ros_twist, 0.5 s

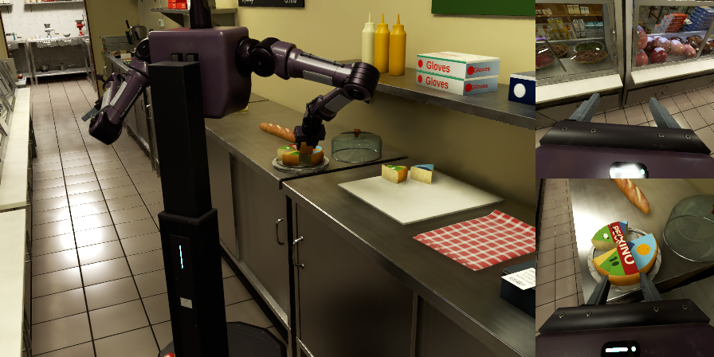R 426 -187 114, 58 41 -70, 58 -81 0, 52. L 115 629 252, -43 70 -57, 85 52 0, 89. Base. Camera -1421 -1027 688, 83 46 -33, 47 -88 -5

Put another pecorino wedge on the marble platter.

right_twist: {linear: {x: 0.007, y: 0.010, z: -0.045}, angular: {x: -0.05, y: 0.07, z: 0.01}}
right_gripper: {position: 0.045}
left_twist: {linear: {x: 0.000, y: 0.000, z: 0.000}, angular: {x: 0.00, y: 0.00, z: 0.00}}
left_gripper: {position: 0.089}
cmd_vel: {linear: {x: 0.000, y: 0.000}, angular: {z: 0.000}}
